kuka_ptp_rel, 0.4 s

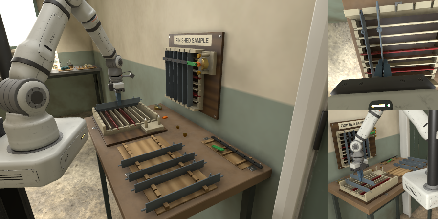R joints -67 32 112 0 36 40, 256 451 77, 1 0 -100, 45 -89 0, 2. Torso joints 518. Base. Camera 493 -622 423, 1 94 -34, 100 -2 -3

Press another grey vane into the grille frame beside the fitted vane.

PTP_REL {A1 -0.08, A2 0.57, A3 -0.18, A4 -0.01, A5 -0.36, A6 0.09}
GRIP(0.1)
